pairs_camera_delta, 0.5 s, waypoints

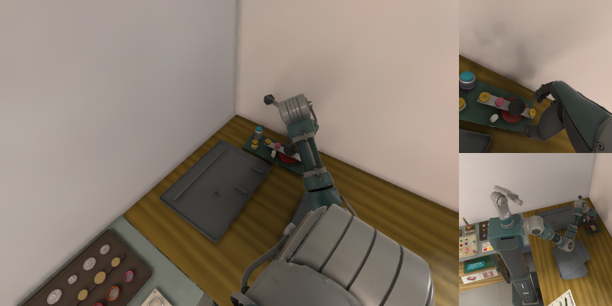R 243 -52 761, 1 66 75, 73 -52 45, 56, tips 15 11 124, 23 82 126, 7 82 125, -10 40 66, -21 39 60. Base. Head -46 48. Camera 683, 0 -67 -75

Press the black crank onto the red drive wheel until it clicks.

position x=-5 y=-4 z=-29 rotation rx=-0.3 ry=+0.0 rz=+0.1 grip=+1 thumb thumb_x=+0 thumb_y=+0 thumb_z=+0 index index_x=+0 index_y=+0 index_z=+0 middle middle_x=+0 middle_y=+0 middle_z=+0 little little_x=-1 little_y=+0 little_z=+0 | base forward=+0 left=+0 turn_left=+0.0
